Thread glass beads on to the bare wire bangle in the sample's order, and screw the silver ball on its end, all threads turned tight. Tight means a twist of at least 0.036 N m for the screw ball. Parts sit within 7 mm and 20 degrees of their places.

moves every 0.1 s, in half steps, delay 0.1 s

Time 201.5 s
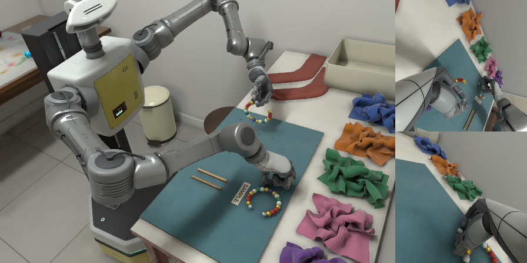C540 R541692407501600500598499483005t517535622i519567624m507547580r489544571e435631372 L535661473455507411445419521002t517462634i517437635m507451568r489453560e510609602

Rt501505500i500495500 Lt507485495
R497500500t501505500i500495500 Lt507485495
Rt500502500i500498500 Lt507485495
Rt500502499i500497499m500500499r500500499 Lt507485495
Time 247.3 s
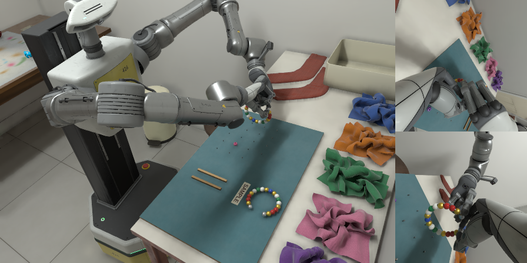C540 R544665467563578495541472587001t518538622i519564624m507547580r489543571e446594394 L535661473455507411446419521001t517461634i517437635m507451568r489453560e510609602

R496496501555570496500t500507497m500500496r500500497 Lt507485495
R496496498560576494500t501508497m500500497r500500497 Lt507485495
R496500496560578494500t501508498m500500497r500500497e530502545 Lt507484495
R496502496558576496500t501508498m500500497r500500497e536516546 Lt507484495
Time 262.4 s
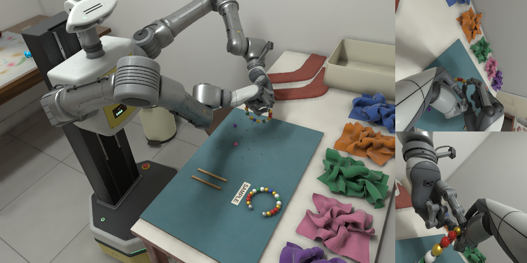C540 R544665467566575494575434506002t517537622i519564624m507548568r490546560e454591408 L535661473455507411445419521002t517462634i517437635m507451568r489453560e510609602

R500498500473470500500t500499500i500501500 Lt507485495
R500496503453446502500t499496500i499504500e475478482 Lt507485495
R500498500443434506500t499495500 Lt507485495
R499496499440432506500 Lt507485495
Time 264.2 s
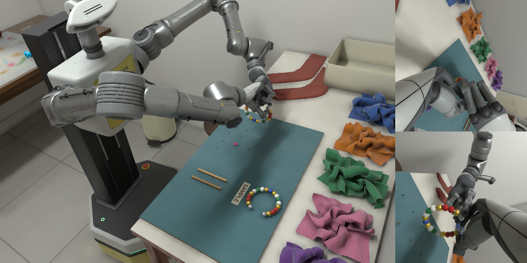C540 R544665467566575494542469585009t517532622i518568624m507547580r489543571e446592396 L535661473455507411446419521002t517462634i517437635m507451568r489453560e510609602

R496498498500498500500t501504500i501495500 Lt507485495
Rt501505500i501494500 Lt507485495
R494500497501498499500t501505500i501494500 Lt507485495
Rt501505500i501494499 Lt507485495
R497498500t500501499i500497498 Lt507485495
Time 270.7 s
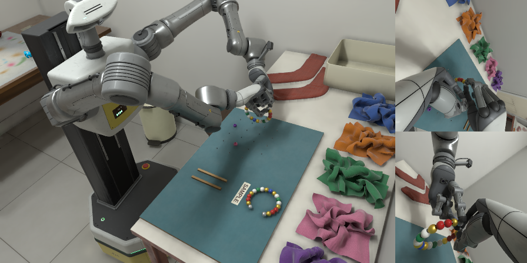C540 R544665467564577496573440532000t518538622i519563623m507547570r489545561e450589405 L535661473455507411445419521002t517462634i517437635m507451568r489453560e510609602

R496500498537546496500t500507498r500502499e526522520 Lt507485495
R497500500521528497500t500507498m500501499 Lt507485495
R497498500t500507498m500501499 Lt507485495
Rt500507497 Lt507485495
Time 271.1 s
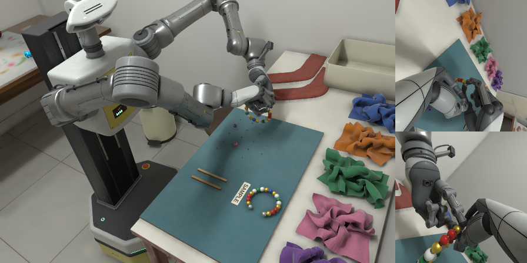C540 R544665467564576496576436505001t518538622i519563623m507548568r489547560e453591407 L535661474455507411446419521002t517462634i517437635m507451568r489453560e510609602

Rt500507497 Lt507485495
Rt500505498i501495498 Lt507485495
R497498500501500499500t500501500i500499500 Lt507485495
R497498500503502500500t500499500i500501500 Lt507485495
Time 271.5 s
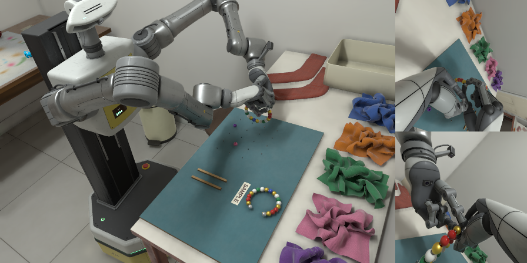C540 R544665467565576496576435505002t518538622i519563624m507549568r489547560e453591407 L535661473455507411446419521002t517462634i517437635m507451568r489453560e510609602

R497498500503502500500t500499500 Lt507485495
R499498501494494500500t500499500i500501499 Lt507485495
R500496500474468502500t500499500e486490488 Lt507485495
R500496500453444502500t499496500i499504500 Lt507485495
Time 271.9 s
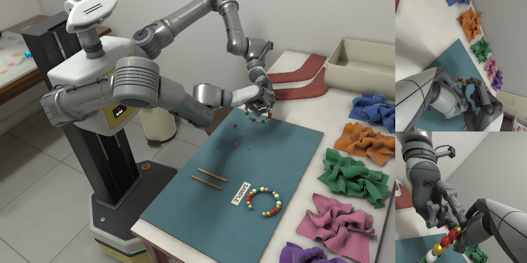C540 R544665467565576496576437516004t517536622i519565623m507549568r489547560e452590407 L535661474455507411446419521002t517462634i517437635m507451568r489453560e510609602

R497496497445432502500e472490466 Lt507485495
R496498498443430503500 Lt507485495
R496498498442430504500i500501500m500499503r500499503 Lt507485495
R497498497447440505500m500499506r500499505 Lt507485495
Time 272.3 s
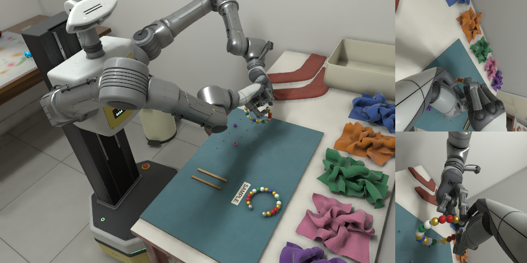C540 R544665468565576496554456572009t517533622i518569624m507548568r489547561e447589399 L535661473455507411445419521002t517462634i517437635m507451568r489453560e510609602

R499498493470464503500m500500506r500499506 Lt507485495
Rm500500507r500499506 Lt507485495
R497498497m500500506r500498505 Lt507485495
R497496500500500500500m500499504r500498504 Lt507485495
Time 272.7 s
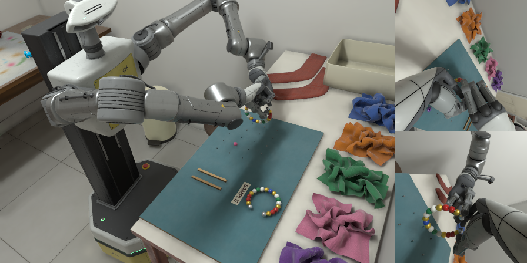C540 R544665467565576496543468584009t517533622i518569624m507547577r489545569e446594394 L535661473455507411446419521002t517462634i517437635m507451568r489453560e510609602

Rm500500502 Lt507485495
Rm500500502 Lt507485495
Rt500502500i500498500r500500501 Lt507485495
R496498498499500499500t501505500i501495500 Lt507485495
R494498500496500498500 Lt507485495
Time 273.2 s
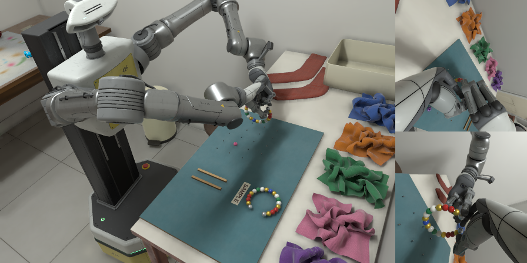C540 R544665467565576496543468585008t517534622i518568624m507547580r489544571e446594394 L535661473455507411446419521002t517462634i517437635m507451568r489453560e510609602

Rt501505500i501495500 Lt507485495
R496496501499500499500t501504500i500495500 Lt507485495
Rt500501500i500499500 Lt507485495
R497498497506506500500t500503499i500496498m500500499r500500499 Lt507485495
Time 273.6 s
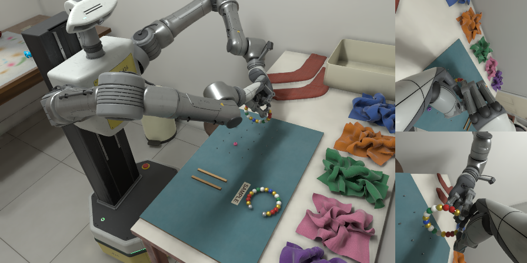C540 R544665467566575495542469585001t517538623i519564625m507547580r489544571e446592396 L535661474455507411446419521002t517462634i517437635m507451568r489453560e510609602

R497500500523524498500t500506497i501494496m500500496r500500497 Lt507485495
R497498503537542496500t500508497i501492496e514470542 Lt507485495
R496498501543550496500t500507497m500500497r500500497 Lt507485495
R496498498537546496500t500508498m500500497r500500497e517488536 Lt507485495
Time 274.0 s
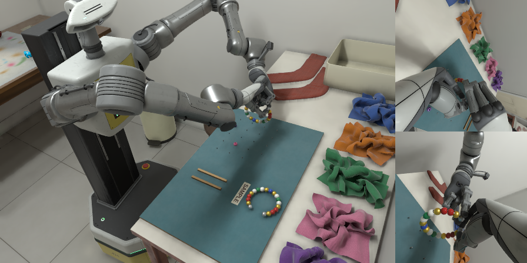C540 R544665467565576496557454568001t518538622i519563623m507547577r489544569e448587401 L535661473455507411446419521002t517462634i517437635m507451568r489453560e510609602

R496500496521528497500t500508498m500500497r500500497 Lt507485495
R497498497509512498500t500508498m500500497r500500497 Lt507485495
Rt500507498m500500497r500501497 Lt507485495
Lt507485495
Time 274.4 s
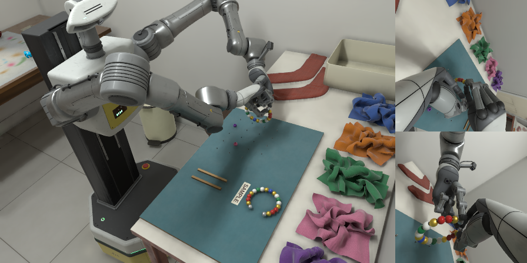C540 R544665467565575495567445550000t518539622i519563624m507547573r489544565e449587404 L535661473455507411446419521002t517462634i517437635m507451568r489453560e510609602

R497498500504506499500t500507498m500500497r500501497 Lt507485495
R497498500520524498500 Lt507485495
R496498501537542496500t500507498m500501497r500501498e522514521 Lt507485495
R497500500544550495500t500507498 Lt507485495
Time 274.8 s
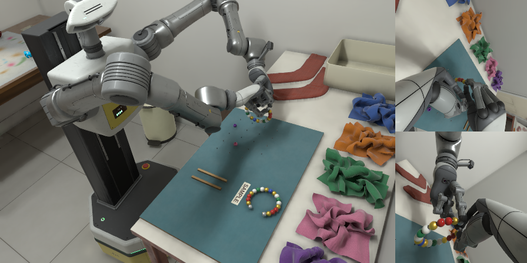C540 R544665467565576495572440536000t518539622i519563624m507547570r489545562e451588406 L535661473455507411445419521002t517462634i517437635m507451568r489453560e510609602

R497500500540546496500t500507497r500501499e527522524 Lt507485495
R496500498523528498500t500507497 Lt507485495
Rt500507498 Lt507485495
Rt500507498 Lt507485495
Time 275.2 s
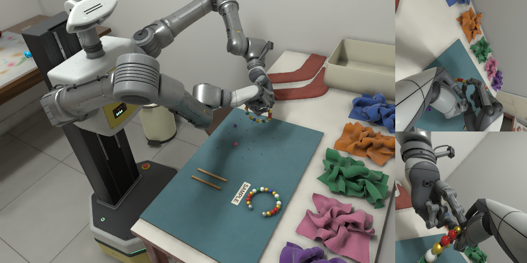C540 R544665467565576495576435503001t518539622i519563624m507548568r489546560e454590409 L535661474455507411446419521002t517462634i517437635m507451568r489453560e510609602

Rt500507498 Lt507485495
Rt500504499i501495498 Lt507485495
R499498499501502499500t500501500i500499500 Lt507485495
Rt500499500i500501500 Lt507485495
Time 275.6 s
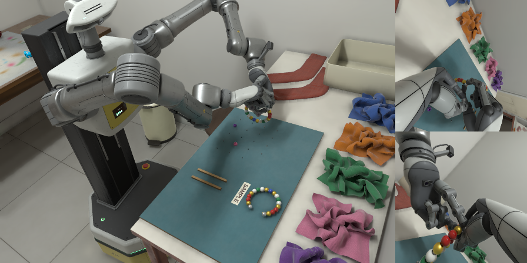C540 R544665467565575495576435503001t518539622i519563624m507548568r489546560e454590409 L535661473455507411446419521002t517462634i517437635m507451568r489453560e510609602

R497498500503504500500 Lt507485495
R497496500494496500500t500499499i500501499 Lt507485495
R499496501473468500500t500499500 Lt507485495
R500496500453444502500t499496500i499503500e474482475 Lt507485495
